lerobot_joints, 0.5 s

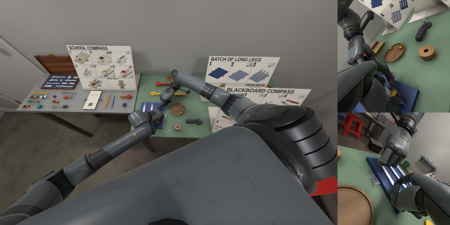R joints 25 38 -32 77 91 -74 -84, 515 -180 20, -2 15 -99, -12 98 15, 0, tips 35 77 94, 30 110 121, 6 40 65, -13 37 60. L joints 27 28 -73 103 20 -48 22, 411 -81 23, 0 1 -100, -50 87 1, 9, tips 16 -28 107, 25 -64 109, 6 -44 69, -13 -41 61. Torso joints 740. Base. Head -24 61. Camera 108 -26 696, 44 -19 -88, -40 -92 0
{"right_j1.pos": 25.3, "right_j2.pos": 38.0, "right_j3.pos": -32.0, "right_j4.pos": 77.0, "right_j5.pos": 91.5, "right_j6.pos": -73.9, "right_j7.pos": -84.0, "right_grip.pos": 0, "right_thumb_x.pos": 35.4, "right_thumb_y.pos": 77.2, "right_thumb_z.pos": 94.5, "right_index_x.pos": 29.5, "right_index_y.pos": 110.1, "right_index_z.pos": 120.5, "right_middle_x.pos": 5.6, "right_middle_y.pos": 40.1, "right_middle_z.pos": 64.8, "right_ring_x.pos": -13.0, "right_ring_y.pos": 37.3, "right_ring_z.pos": 59.6, "left_j1.pos": 27.1, "left_j2.pos": 28.5, "left_j3.pos": -72.9, "left_j4.pos": 103.0, "left_j5.pos": 20.4, "left_j6.pos": -48.2, "left_j7.pos": 21.9, "left_grip.pos": 9, "left_thumb_x.pos": 16.0, "left_thumb_y.pos": -28.2, "left_thumb_z.pos": 107.4, "left_index_x.pos": 25.5, "left_index_y.pos": -63.6, "left_index_z.pos": 109.1, "left_middle_x.pos": 5.6, "left_middle_y.pos": -43.5, "left_middle_z.pos": 69.3, "left_ring_x.pos": -13.3, "left_ring_y.pos": -41.3, "left_ring_z.pos": 61.0, "t1.pos": 739.6, "forward.pos": 0.0, "left.pos": 0.0, "turn_left.pos": 0.0, "pan.pos": -23.7, "tilt.pos": 61.5}

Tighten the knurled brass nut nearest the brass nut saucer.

{"right_j1.pos": 25.2, "right_j2.pos": 38.0, "right_j3.pos": -32.4, "right_j4.pos": 77.0, "right_j5.pos": 91.0, "right_j6.pos": -73.6, "right_j7.pos": -83.9, "right_grip.pos": 0, "right_thumb_x.pos": 35.3, "right_thumb_y.pos": 77.1, "right_thumb_z.pos": 94.5, "right_index_x.pos": 30.5, "right_index_y.pos": 106.1, "right_index_z.pos": 122.3, "right_middle_x.pos": 5.6, "right_middle_y.pos": 40.2, "right_middle_z.pos": 64.7, "right_ring_x.pos": -12.8, "right_ring_y.pos": 37.4, "right_ring_z.pos": 59.5, "left_j1.pos": 52.4, "left_j2.pos": 29.1, "left_j3.pos": -83.0, "left_j4.pos": 93.8, "left_j5.pos": 81.1, "left_j6.pos": -43.6, "left_j7.pos": -42.1, "left_grip.pos": 9, "left_thumb_x.pos": 16.9, "left_thumb_y.pos": -29.1, "left_thumb_z.pos": 107.3, "left_index_x.pos": 25.1, "left_index_y.pos": -63.2, "left_index_z.pos": 109.0, "left_middle_x.pos": 5.6, "left_middle_y.pos": -43.6, "left_middle_z.pos": 74.1, "left_ring_x.pos": -13.3, "left_ring_y.pos": -40.3, "left_ring_z.pos": 65.9, "t1.pos": 740.0, "forward.pos": 0.0, "left.pos": 0.0, "turn_left.pos": 0.0, "pan.pos": -23.6, "tilt.pos": 61.4}
